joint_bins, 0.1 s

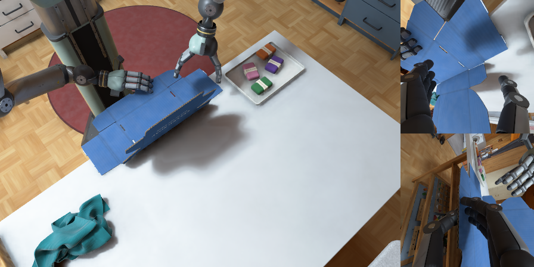R joints 21 26 -125 95 66 -8 43, 277 62 830, 64 72 -26, 37 1 93, 0, tips 0 -15 145, 23 -3 143, 0 2 145, -23 7 147. L joints 72 68 -105 125 -40 -15 -3, 419 186 923, 16 -40 -90, 75 65 -16, 125, tips 0 72 144, 23 -71 146, 0 -71 146, -23 -71 146. Torso joints 855. Base. Camera 1003 -242 1841, -39 28 -88, 64 77 -4

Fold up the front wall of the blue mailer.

128 128 128 128 128 128 128 0 128 128 128 128 128 128 128 128 128 128 128 128 129 120 129 129 119 120 150 253 128 128 128 128 128 128 128 128 128 128 128 128 128 128 128 128
